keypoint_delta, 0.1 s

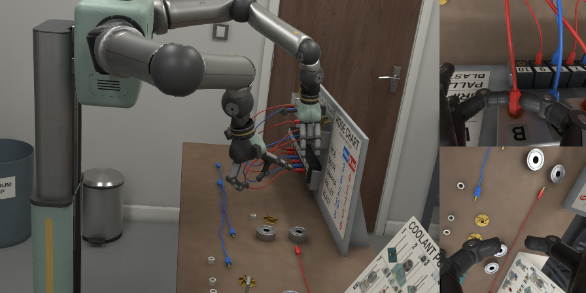R 139 577 1325, 27 95 16, 80 -31 52, 26, tips 0 -23 129, 23 101 131, 0 21 130, -23 103 129. L 344 601 1761, 11 99 11, -1 -11 99, 8, tips 0 15 127, 23 -78 145, 0 -10 129, -23 -77 145. Base. Camera 818, 3 34 94, 100 -9 0

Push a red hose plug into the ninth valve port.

R502501500504498502497501498t500499500i500502498m500499500r500500500 L512498498502500492502498507t500485491i500499499m500525481r500500500 B500500500
